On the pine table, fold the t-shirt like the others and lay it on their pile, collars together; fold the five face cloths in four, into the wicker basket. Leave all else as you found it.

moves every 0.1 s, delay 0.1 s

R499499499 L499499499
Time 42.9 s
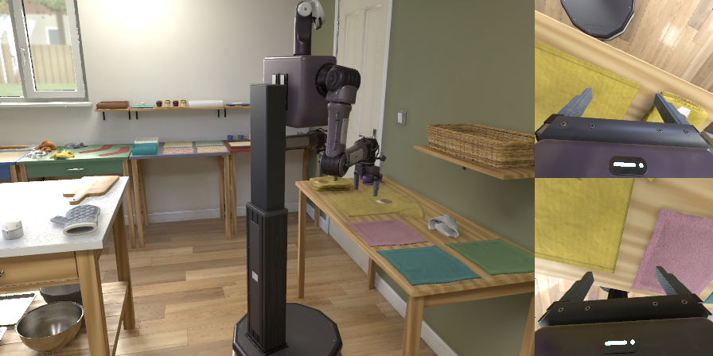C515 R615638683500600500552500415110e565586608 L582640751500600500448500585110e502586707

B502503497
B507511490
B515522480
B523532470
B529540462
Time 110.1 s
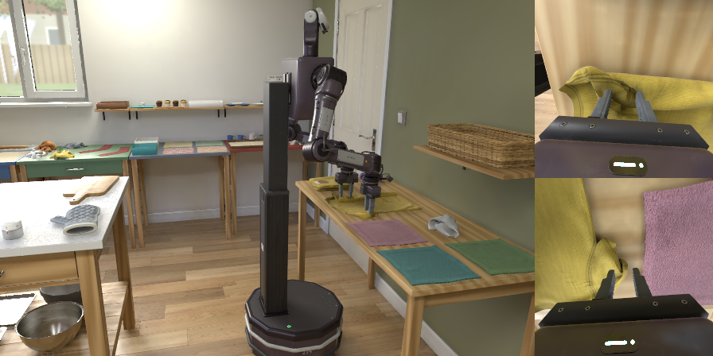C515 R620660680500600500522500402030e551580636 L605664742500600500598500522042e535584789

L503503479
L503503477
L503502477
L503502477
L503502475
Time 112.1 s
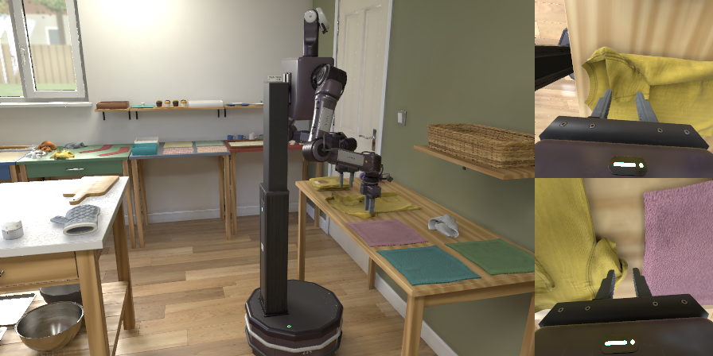C515 R620660680500600500522500402030e551580636 L603647736500600500598500522042e528585781

L495491520
L494491520
L494491521
L494492521
L494492522
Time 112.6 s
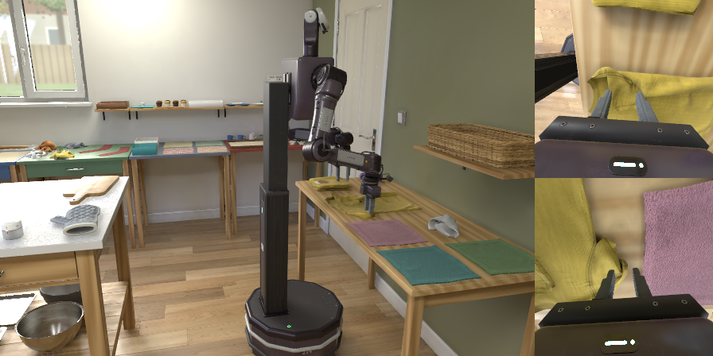C515 R620660680500600500522500402030e551580636 L600641747500600500598500522042e519582778

L495492523
L494493523
L494494523
L494495524
L494496524
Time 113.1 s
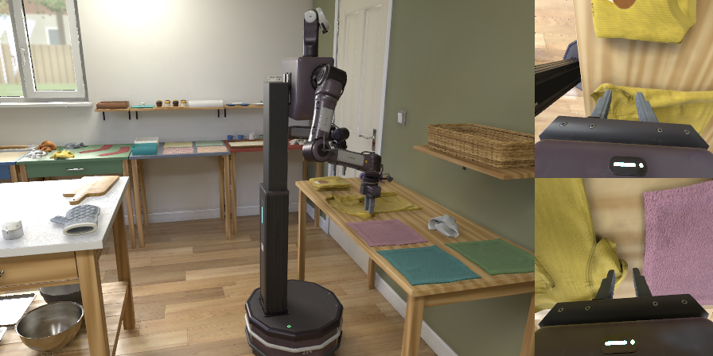C515 R620660680500600500522500402030e551580636 L597638759500600500598500522042e512580772

L494497524
L494498522
L495499517
L496499512
hold
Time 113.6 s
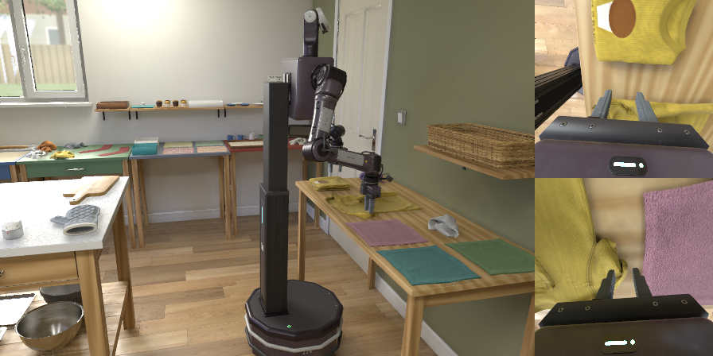C515 R620660680500600500522500402030e551580636 L595636771500600500598500522042e509578764

hold
hold
hold
R499507499
R500515498
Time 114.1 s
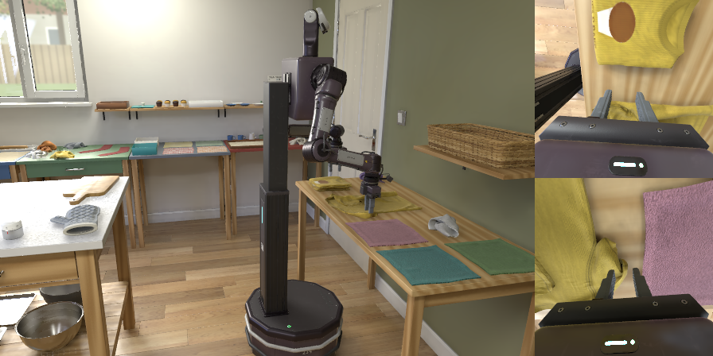C515 R620660680500600500522500402030e551580636 L594636773500600500598500522042e509578763

R500517497
R500515498
R500509499
R499503500
hold
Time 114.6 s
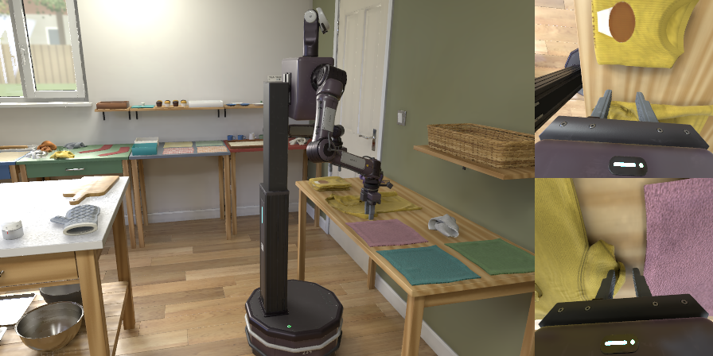C515 R620668679500600500522500402030e555579633 L595636772500600500598500522042e509578763

L499500501
R499500500
R499500500500500500487
hold
hold
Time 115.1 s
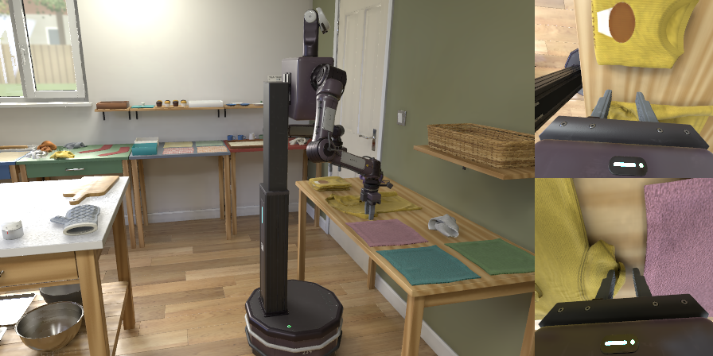C515 R620668679500600501522501402030e555579633 L595636773500600500598500522042e509578763

hold
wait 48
R499500500500500500491
R499500500500500500491
R499500500499500500491
hold
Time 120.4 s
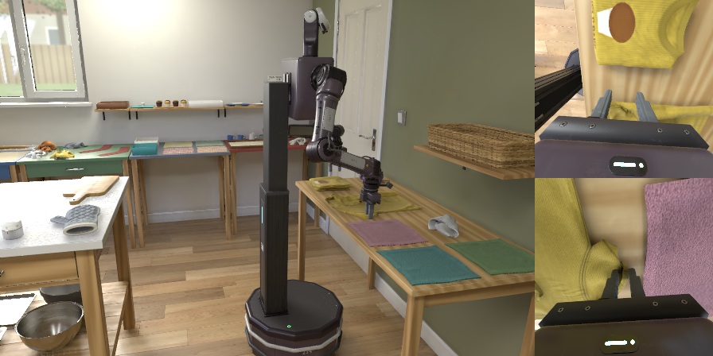C515 R620668679500600501522501402017e555579633 L595636773500600500598500522042e509578763

R499500500500500500500
R500500499500500500495
hold
hold
hold
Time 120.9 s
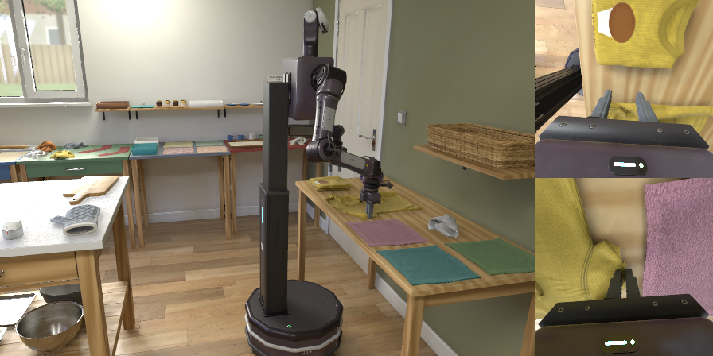C515 R620668679500600500522500402007e555579633 L594636773500600500598500522042e509578763

hold
hold
hold
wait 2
R497497498
R495492496
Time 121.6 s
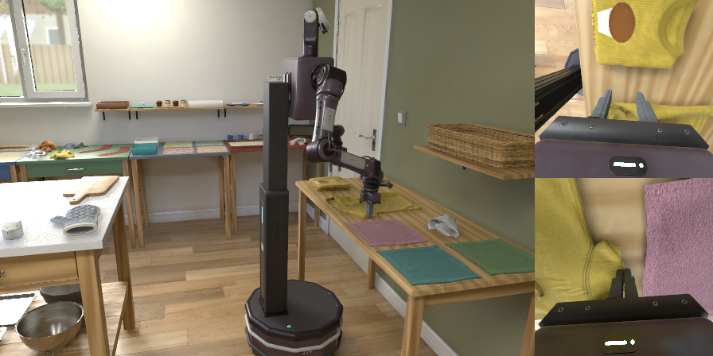C515 R620668678500600500522500402002e555579633 L595636773500600500598500522042e509578763

R493485495
R492480496
R491477499e486498505
R492476503 Le503500496
R492476509
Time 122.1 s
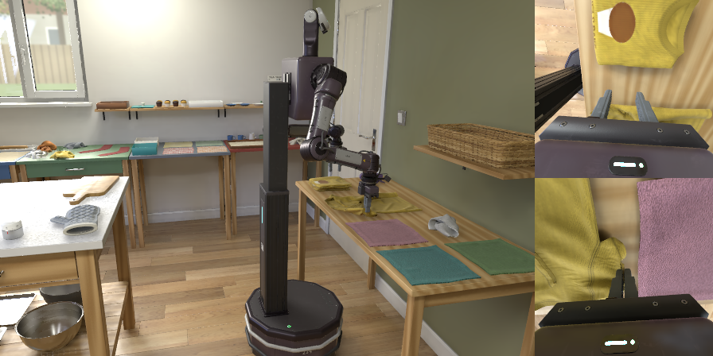C515 R616658677500600500522500402002e549578633 L594636773500600500598500522042e509577763

R491477515
R492478519
R492481521
R491485521
R491488522
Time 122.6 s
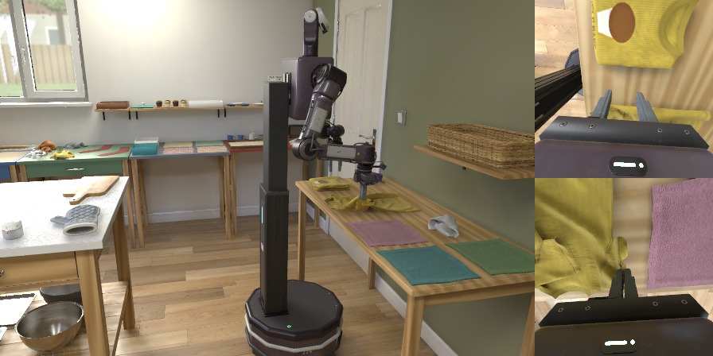C515 R612647686500600500522500402002e541580646 L595636773500600500598500522042e510578762

R492490524
R492491526
R492493526
R492495527
R493498526
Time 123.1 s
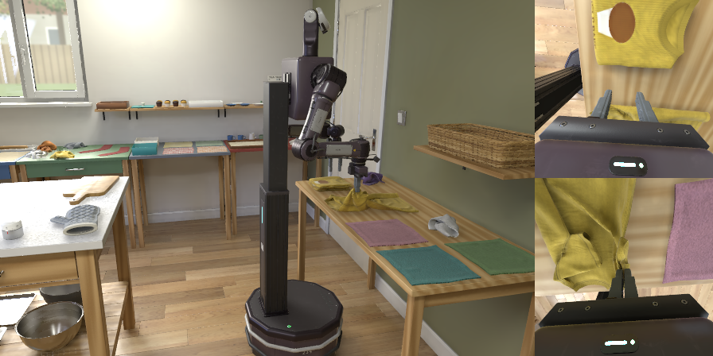C515 R608642700500600500522500402002e541581650 L595636773500600500598500522042e510578763

R493501525499500500500
R493504525498500499500
R493507525497500499500
R493510524497500499500
R493512523497500499500
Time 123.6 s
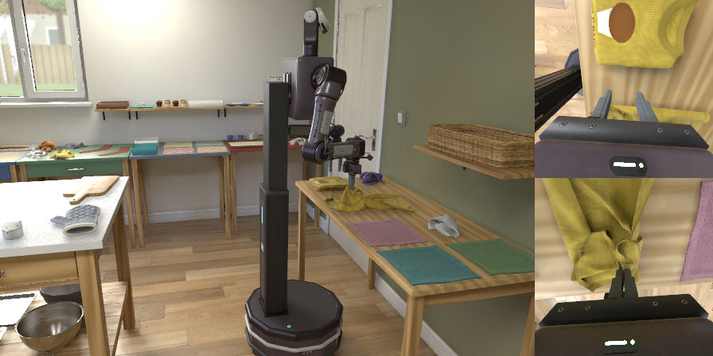C515 R605644714501600496522496402002e552583649 L595636773500600500598500522042e510578762

R494513522497500499500
R494513521496500500500
R495514520496500500500
R495515520496500499500
R496517517497500499500
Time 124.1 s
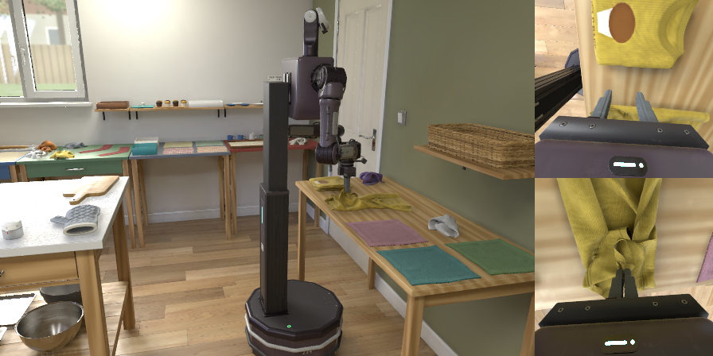C515 R602652726502599488522488403002e565586653 L594636773500600500598500522042e510578763

R497517514497500499500
R498513511498500499500
R498509507499500499500
R498504503499500500500
hold
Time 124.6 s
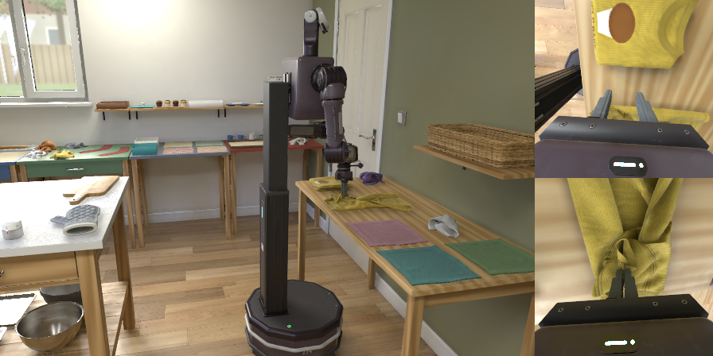C515 R601659732504599483521483404002e575586659 L595636773500600500598500522042e510578763

hold
hold
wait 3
R499500498
hold
hold
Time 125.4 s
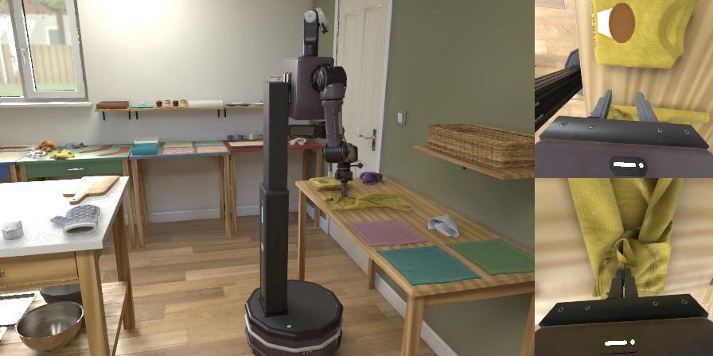C515 R601659732504599483521483404002e575586660 L594636773500600500598500522042e510578763

hold
Le498499501
Le494498506
Le492497511
Le492497512
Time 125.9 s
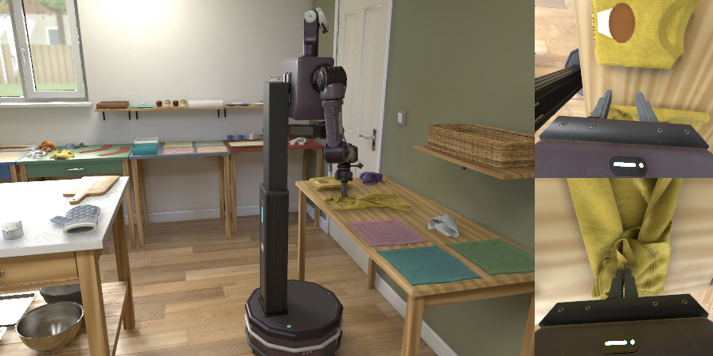C515 R601659732504599483521483404002e575586660 L594636773500600500598500522042e508577764

Le493497512
Le494498512
Le495498513
Le497499513
L500499499e499500512
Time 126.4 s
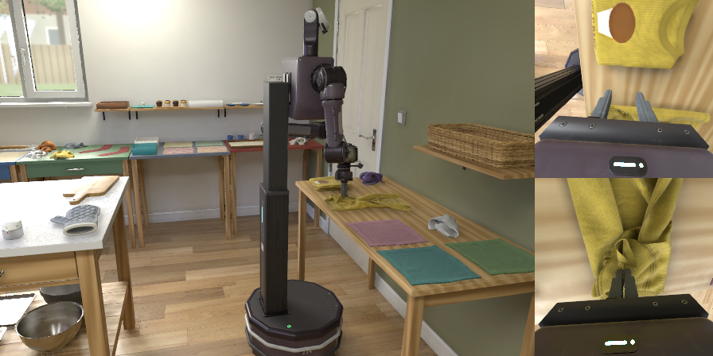C515 R601659732504599483521483404002e575586660 L594636773500600500598500522042e505576770

Le500500512
Le502501513
Le503502513
Le504502512
Le506502512
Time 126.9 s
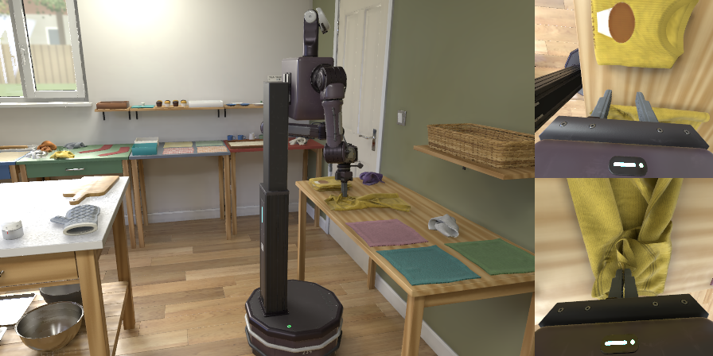C515 R601659732504599483521483404002e575586660 L595636773500600500598500521042e505576777

Le508503512
L503499499499500500500
L510499498
L519497495498500499500
L529496494497500499500
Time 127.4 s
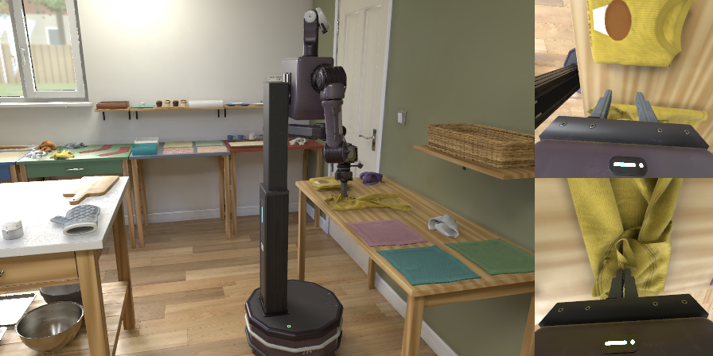C515 R601659732504599483521483404002e575586660 L598636772500600498598500521042e509578780

L536496493496500499500
L540495493495500499500e540514486
L540495492495500499500
L540495492495500498500
L540495493495500498500
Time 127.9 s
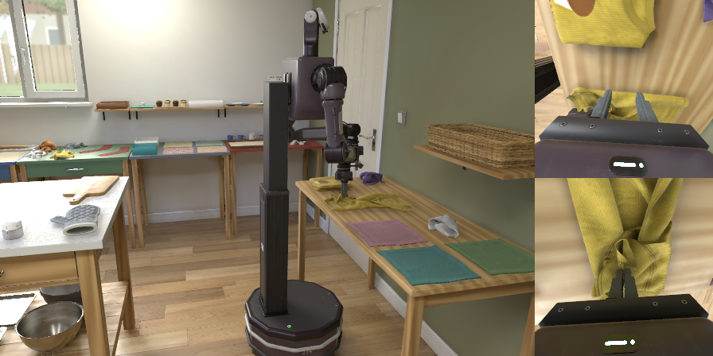C515 R601659732504599483521483404002e575586660 L619634769502599490598501521042e527585773

L540495493495500499500
L539495493496500499500
L537495493496500499500
L530496494497500498500
L521497496498499498500
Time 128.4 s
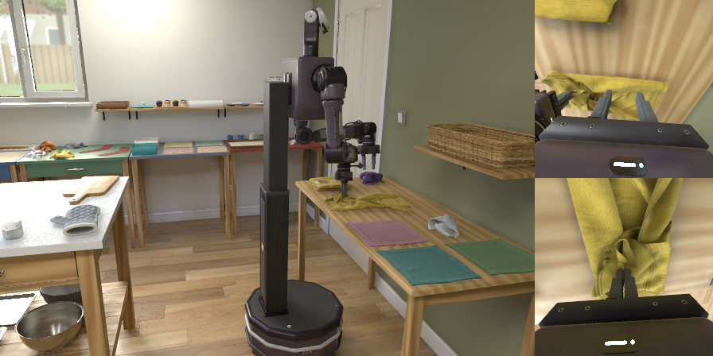C515 R601659732504599483521483404002e575586660 L641632765503598481598501521042e549586765

L511498498
L503498499499500500500
hold
hold
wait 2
R503501498
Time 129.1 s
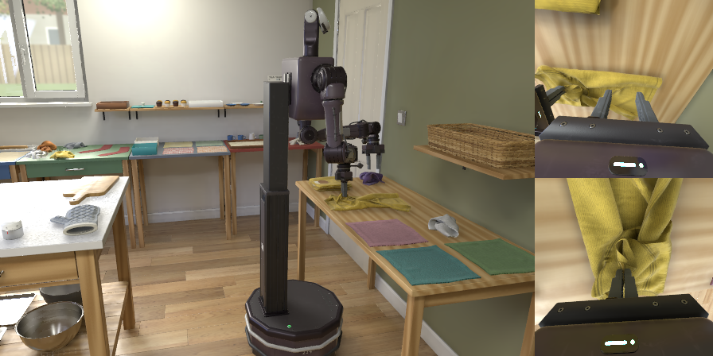C515 R601659732504599483521483404002e574586660 L645631764504598479598501521042e555585763

R506503495
R507505494
R506505494
R507504494
R506504494e507499500
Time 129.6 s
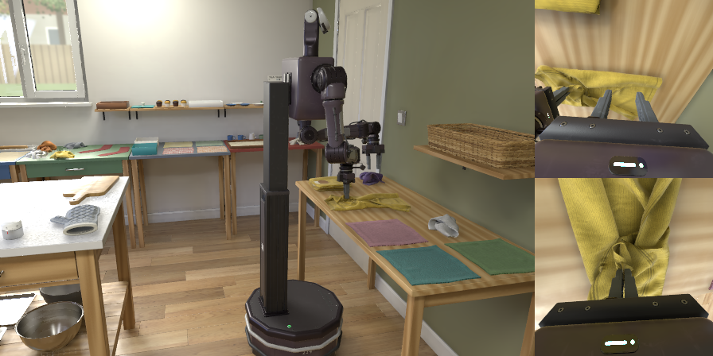C515 R604661730504599483521483404002e576586659 L645631764504598479598501521042e555585763

R503502496
hold
hold
hold
R499500500
hold
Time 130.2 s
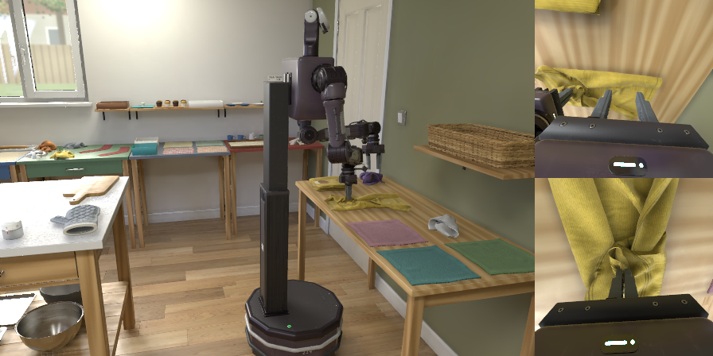C515 R606662728504599483521483404002e577586658 L645631764504598479598501521042e555585763

R500500500500500500533
hold
hold
hold
hold
hold
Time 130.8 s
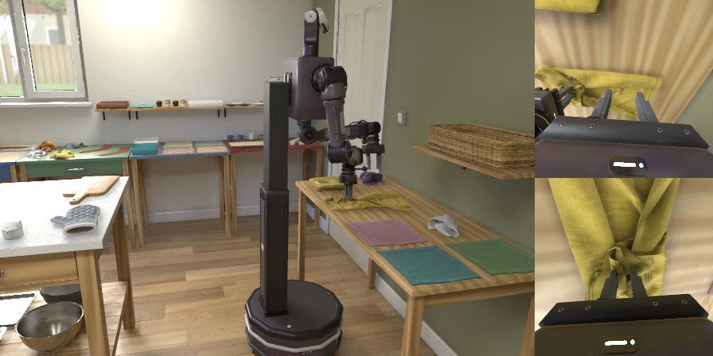C515 R606663728503599483521483404028e578586659 L645631764504598479598501521042e555585763

hold
R499499500
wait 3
R499500502501500500500
R498501505502500500500
R498503510503500500500
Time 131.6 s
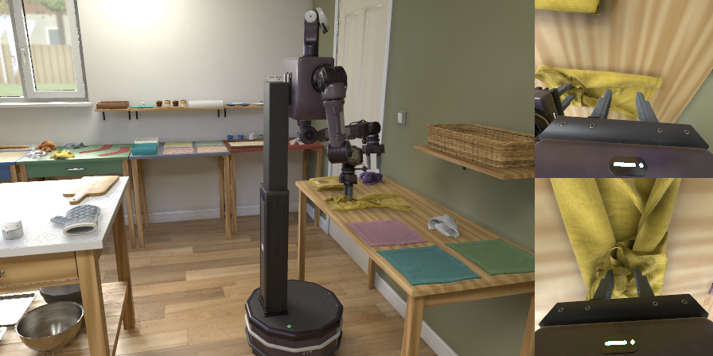C515 R606663729503599484521484404035e578586659 L645631764504598479598501521042e555585763

R498503513504500501500
R496502515505500501500
R495501517506500501500
R495500519506500501500
R495500519506500501500
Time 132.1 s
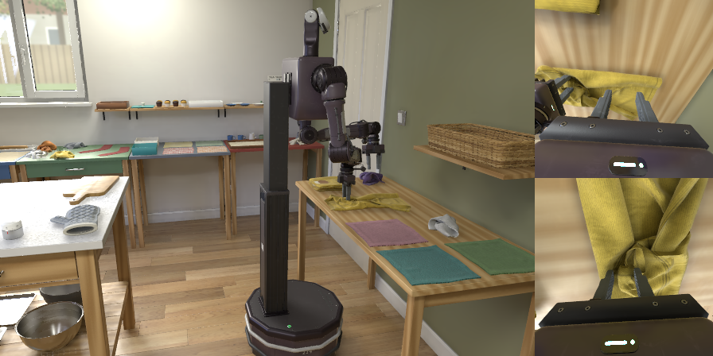C515 R605664737502600493522493403035e579585661 L645631764504598479598501521042e555585763

R496499515505500501500
R497498511504500501500
R498493506503500501500
R498488502
R498487500
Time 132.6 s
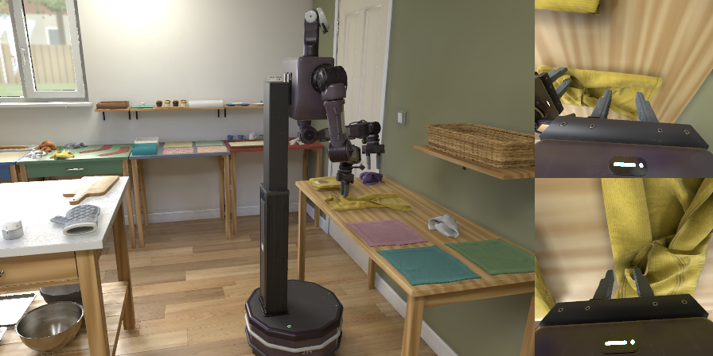C515 R603662744500600500522500402035e579586663 L645631764504598479598501521042e555585763

R499490500
hold
hold
hold
hold
hold
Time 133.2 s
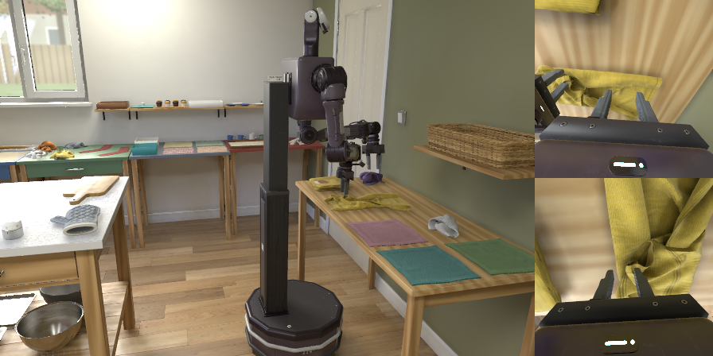C515 R603659744500600500522500402035e577586663 L645631764504598479598501521042e555585763

R503495495500499499500 L494499503
R508491489500498498500 L487499507499500499500
R514487482500498497500 L479499511498500499500
R519483477501497497500 L474499514498500499500e483501498
R523483475501496497500 L472500515497500500500e483501500
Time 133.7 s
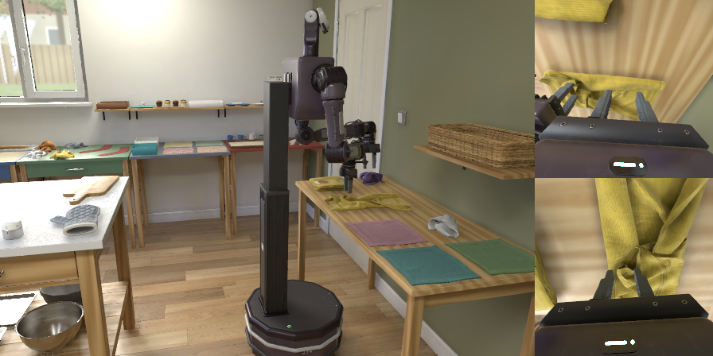C515 R608654738503600501524500403035e576586660 L639631768505597477598500521042e550585762

R527485474500497496500 L473500512497500500500e484501498
R529490476501499496500 L477500506498500500500e485500497
R530495477502502496500 L481499502498500500500e487499499
R530498478502507496500 L484499498e489499499
R531499478503511495500 L485500496e488499499
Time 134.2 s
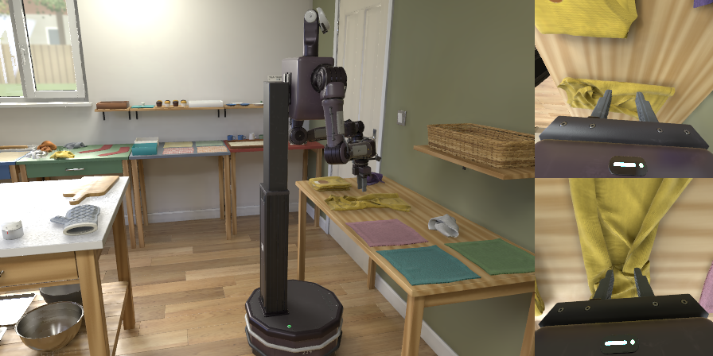C515 R624649725510599503525501403035e574585652 L626631773506596473598500522042e541585760

R533500480504513495500e515494482 L486500496
R534501481504513495500 L487499496
R535502481504513496500 L488500495
R536502482504513496500 L489500495
R537503484503513495500 L490499494
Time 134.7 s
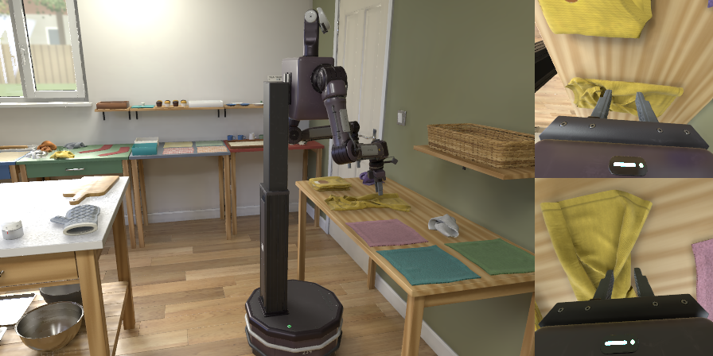C515 R643650714519598507501507400035e581582643 L620631770506596473598500521042e534584759

R538504484503513495500 L492499492
R538505486504513495500 L494500492
R535506488504511496500 L496500492
R527505491502508497500 L498499494
R518503495501506497500 L499499496
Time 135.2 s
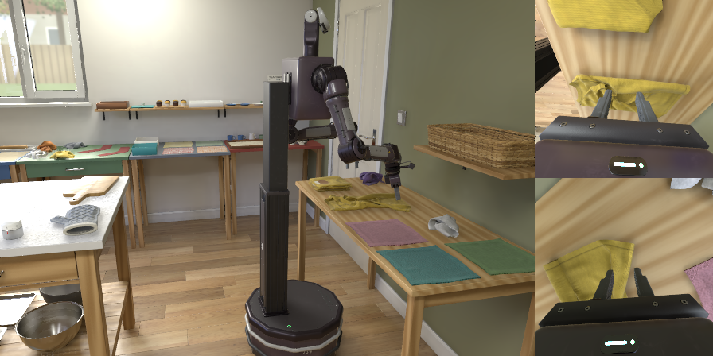C515 R663653706528596507479514403035e587580641 L617631766505596473598501521042e529584758

R508501498e507498499
Re505498499
hold
hold
L499500500
hold
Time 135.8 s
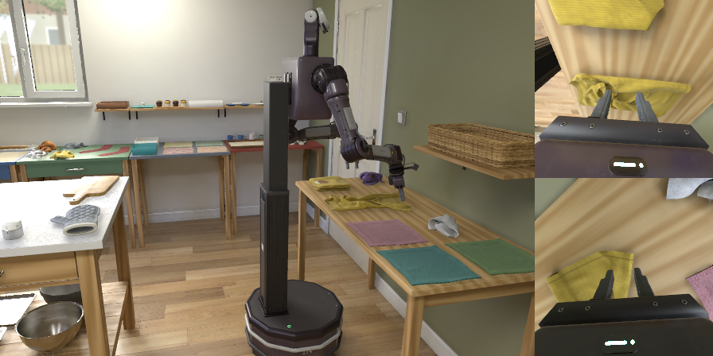C515 R667653705530595507476515404035e590579641 L617631765505596473598501521042e529584758

R498500501
hold
R498499501
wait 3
R502505500499504501500
R505511500496508502500
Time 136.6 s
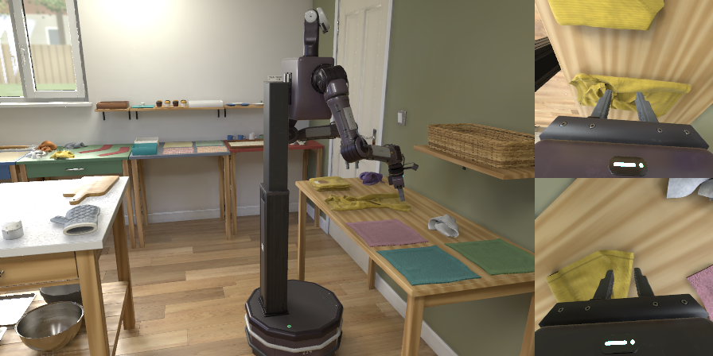C515 R667653706530595507476514404035e590579641 L617631765505596473598501521042e529584758

R507515500494510503500
R507517499493512504500
R506519498494511503500
R504518498495509502500
R503516498497505501500
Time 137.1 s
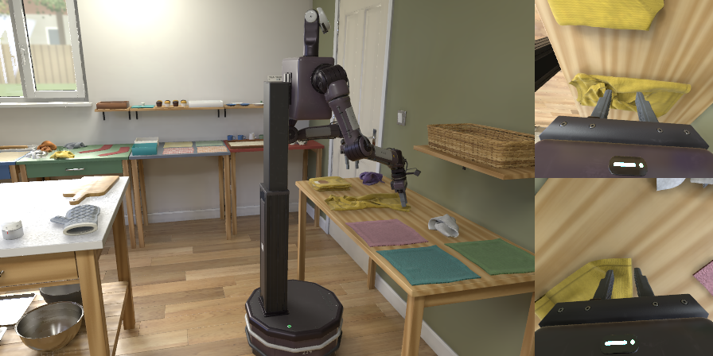C515 R670662705525597492458503409035e596580651 L617631765505596473598501521042e529584758

R502513499
R501507499
hold
hold
hold
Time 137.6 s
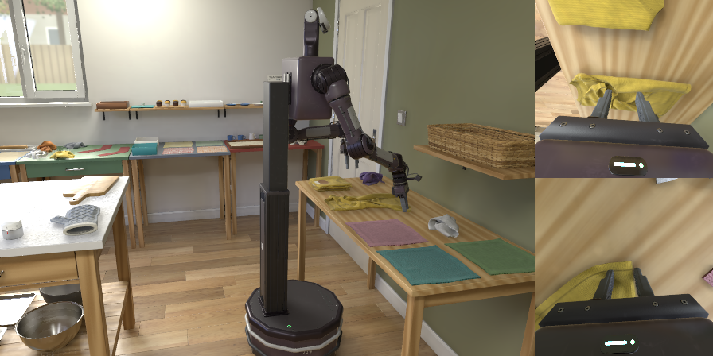C515 R672668705523597489454501411035e598579655 L617631765505596473598501521042e529584758

hold
R499500499500500500490
hold
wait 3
R498500499499500500497
hold
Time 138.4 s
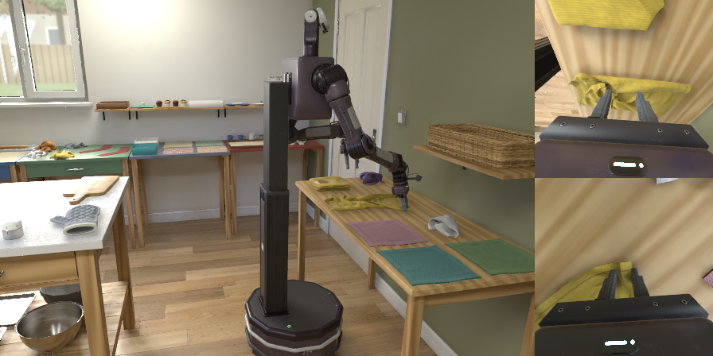C515 R672668705523597489454501411025e598579655 L617631765505596473598501521042e529584758

hold
R499501500
hold
hold
R499501499500500500490
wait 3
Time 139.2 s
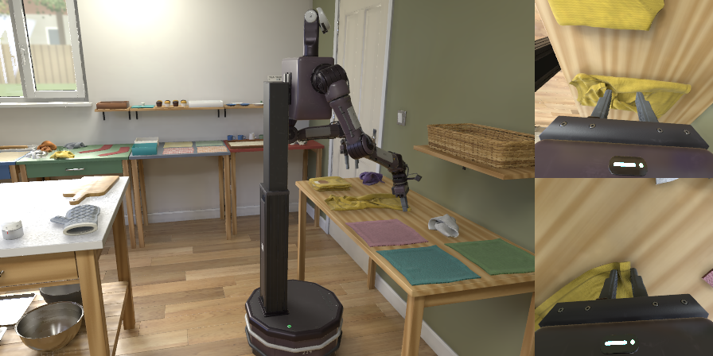C515 R672668705524596489454501411022e598579655 L617631765505596473598501521042e529584758

hold
hold
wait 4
R498500499500500501494
R498500499500500501494
R499501500500500500494
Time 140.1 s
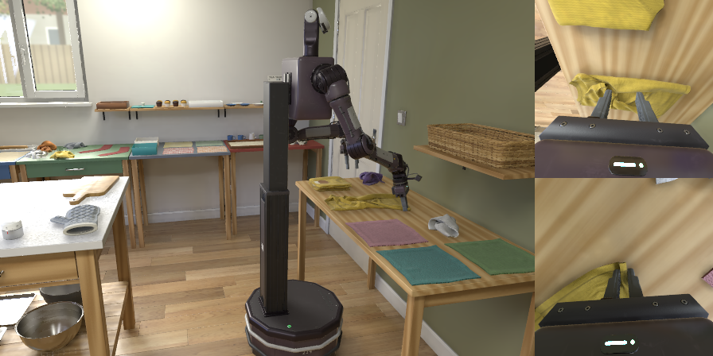C515 R672668705523597489454501411012e598579655 L617631765505596473598501521042e529584758

hold
hold
hold
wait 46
R500498499499498500500
R503495499499495499500
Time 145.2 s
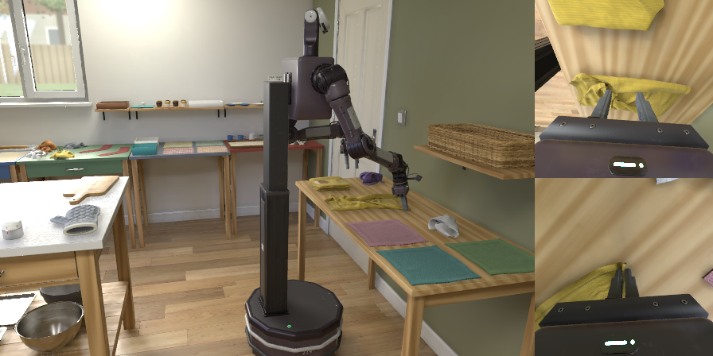C515 R672668705523597489454501411004e598579655 L617631765505596473598501521042e529584758

R507490500499491498495
R510487501499488498500
R511486503500487497500
R510486503500486497500
R509487505499485498500
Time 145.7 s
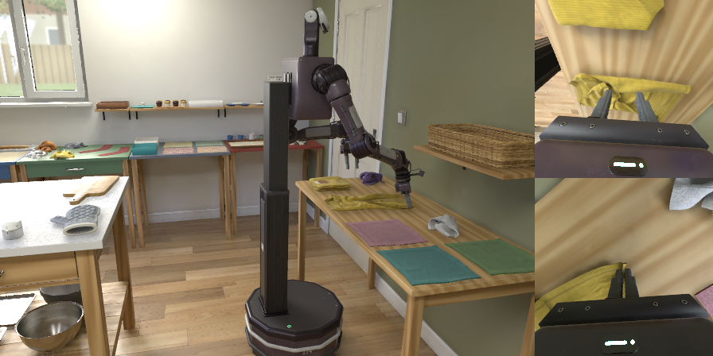C515 R677663705529595493473501404004e601578652 L617631765505596473598501521042e529584758

R509488506499485498500e512493496
R508488511500486498500
R506489513500486498500
R504491515500485498500
R502494515500485499500
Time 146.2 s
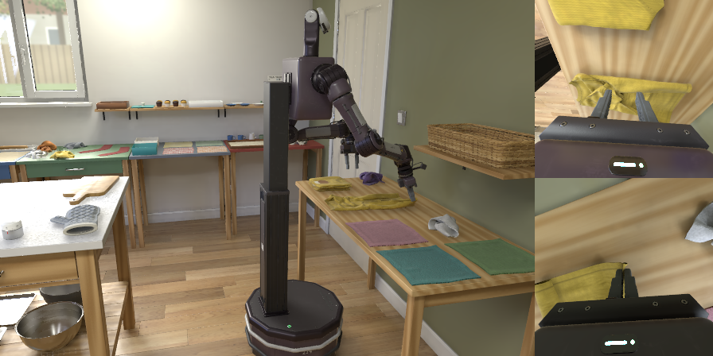C515 R681657710534594500501500400003e605575650 L617631765505596473598501521042e529584758

R501496516499489499500
R499499517497492499500
R497501519495494499500
R496502520495495499500
R495503518495496499500
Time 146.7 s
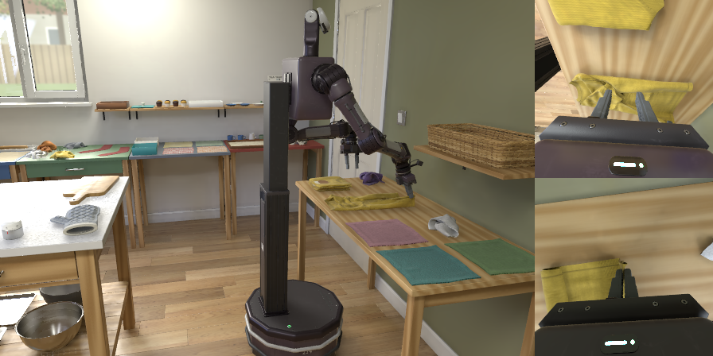C515 R682656720535594502518495402003e609573654 L617631765505596473598501521042e529584758

R496505516495497499500
R496508514495499499500
R496510512495500498500
R496509508495499498500
R498505504497499499500
